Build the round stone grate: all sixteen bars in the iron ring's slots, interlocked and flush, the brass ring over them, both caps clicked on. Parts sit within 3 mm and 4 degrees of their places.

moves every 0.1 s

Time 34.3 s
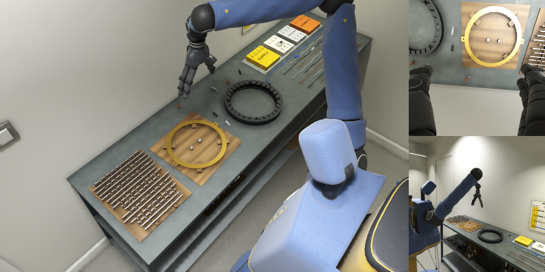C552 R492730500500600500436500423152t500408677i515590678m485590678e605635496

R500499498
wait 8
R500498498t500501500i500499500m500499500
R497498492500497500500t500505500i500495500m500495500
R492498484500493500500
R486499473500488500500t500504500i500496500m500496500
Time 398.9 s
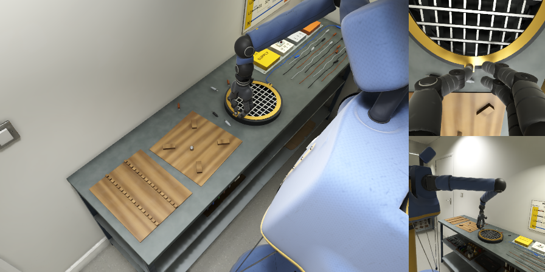C552 R541792516500600500575500433015t500481677i515518678m485518678e634658545

R501509498
R501511498
R502512498
Rt500498502
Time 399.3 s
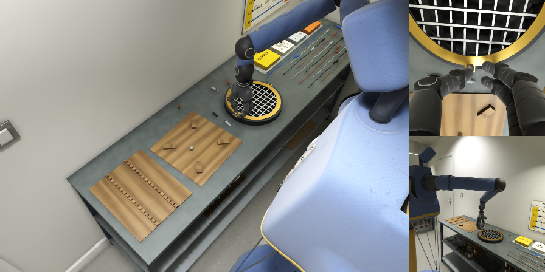C552 R541793517498600502574502433013t500482675i515518678m485518678e634658545

R503509497
R503504497t500497503
R502500498t500496503
R499498500t500497503
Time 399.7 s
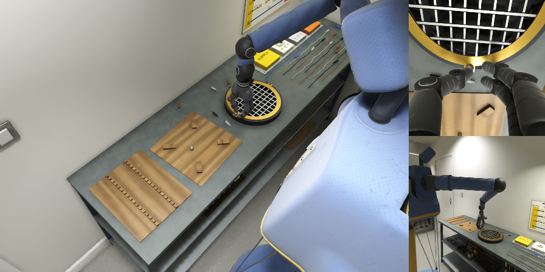C552 R541793517499600501575502433014t500481676i515518678m485518678e634658545

R495497503t500497502
R491499507
R490502507t500499500
R493506504t500501499
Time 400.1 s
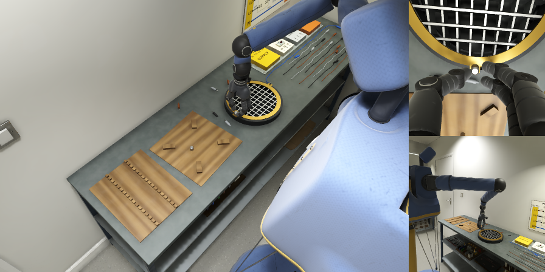C552 R538793519500600500575500433017t500479678i515518678m485518678e631658545

R497508502
R499509500
R500507499
R500505499
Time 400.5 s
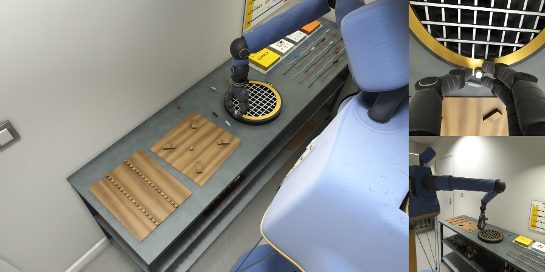C552 R538797520500600500575500433015t500480677i515518678m485518678e630660545

hold
hold
hold
Rt500505500i500495500m500495500
hold
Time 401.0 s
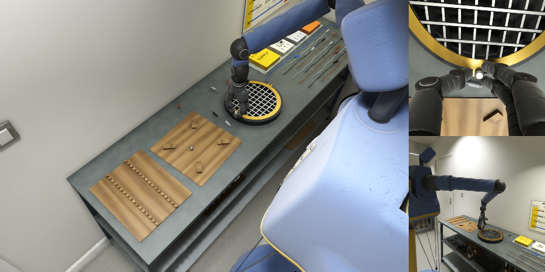C552 R537797520500600500575500433012t500482677i515516678m485518679e630660545

Ri500495500m500494500
Rt500505500i500495500m500499499
Rt500503499i500498499m500495498
Rt500507497i500495498m500492497
Rt500510495i500492496m500488496
Rt500511495
Ri500493497m500487495
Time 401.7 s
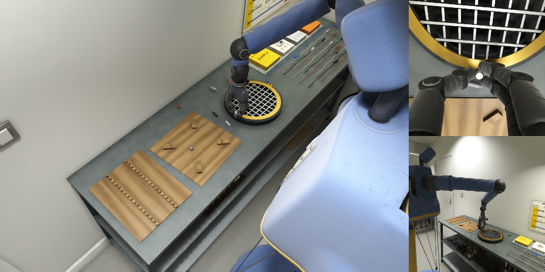C552 R537797520500600500575500434005t500486676i515511677m485517679e630660545

R500500498
hold
R500498498
hold
R500497498
R500496498
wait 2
Rt500505498i500498499m500493498
Rt500501500i500501500m500501500
Rt500499500i500502500m500502500
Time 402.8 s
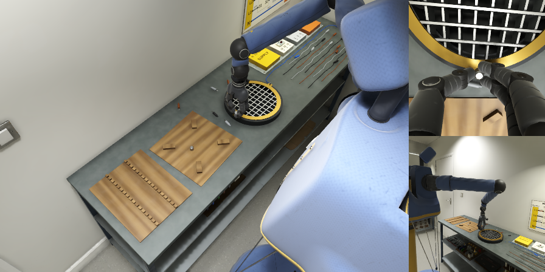C552 R537797520500600500575500434006t500485676i515511677m485517679e630660545

Rt500497500i500503500m500503500
Rt500496499i500504500m500505500
Rt500492499i500509500m500508499
Rt500493500i500511500m500505499
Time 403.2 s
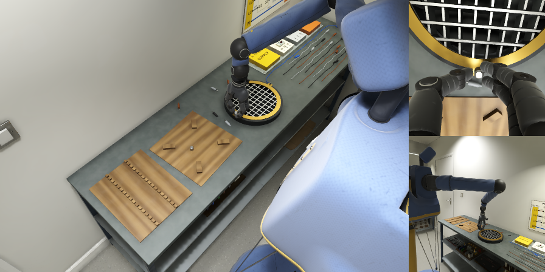C552 R537797520500600500575500433015t500481676i515516677m485522679e630660545

Ri500508501
Rt500497501i500504501m500499500
Rm500499500
R500494498
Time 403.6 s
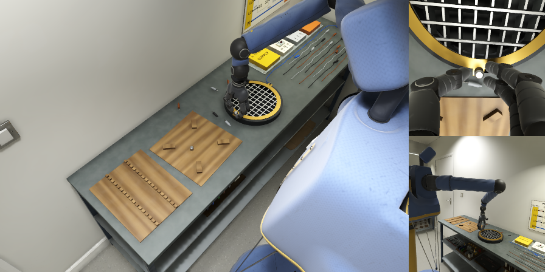C552 R537797520500600500575500433026t500475677i515524678m485524678e630660545

R500487498
R493481492e495489500
R481480482
R470483472
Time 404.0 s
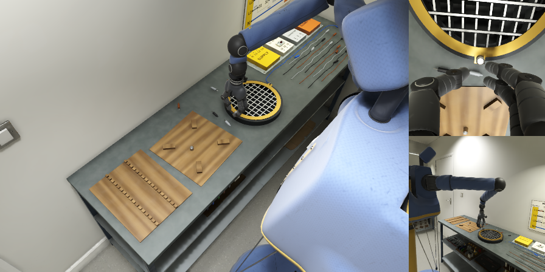C552 R532790515499600500575501433026t500475677i515524678m485524678e626656546

R464489467
R462494464
R461497464
R462498464
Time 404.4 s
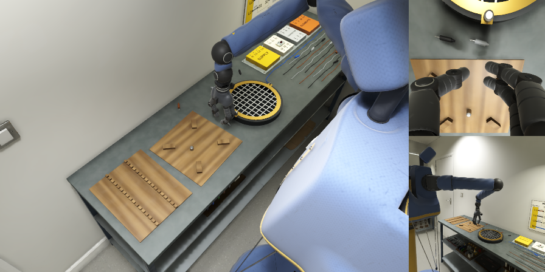C552 R516788501500600500575500433026t500475677i515524678m485524678e607657545

R462499464
R462499464
R461499464
R461500464
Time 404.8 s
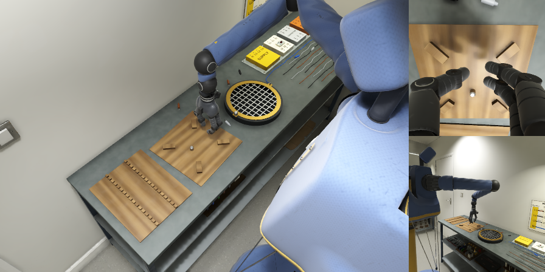C552 R500788486500600500575500433026t500475677i515524678m485524678e586659541

R462505464
R464511467
R468517471
R477520477e464504484
